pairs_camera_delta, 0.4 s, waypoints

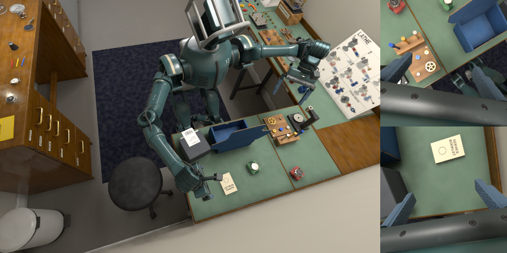R 64 227 756, 35 30 89, 32 85 -41, 110. L 436 -132 823, -27 78 57, -90 -41 14, 110. Base. Camera 897, 6 -44 -89

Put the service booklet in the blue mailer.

R: position x=+0 y=+0 z=+0 rotation rx=+0.0 ry=+0.1 rz=+0.0 | L: position x=-1 y=+0 z=+0 | base forward=+18 left=+36 turn_left=+1.8
